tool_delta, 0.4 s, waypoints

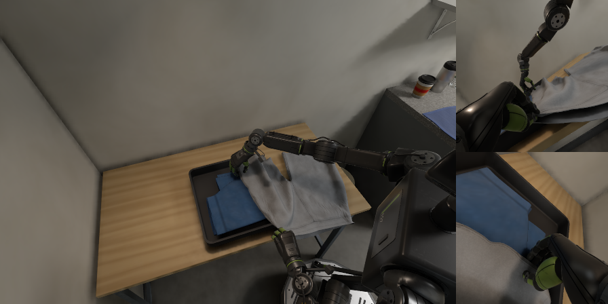R 26 976 727, 11 99 4, -95 12 -29, 20, tips 15 30 124, 21 67 125, 4 63 125, -12 64 121, -28 62 109. L 181 944 386, -12 78 61, 17 62 -76, 0, tips 12 -43 123, 21 -49 125, 4 -52 127, -12 -47 122, -27 -49 109. Base. Camera 1029, -3 75 66, 100 4 0

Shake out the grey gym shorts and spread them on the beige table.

R500495504501501501490t500506500i500500500m500493500r500493500l500493500 L500500500499499499500t510459473i496525485m501517490r500499500l500500500 B500500500
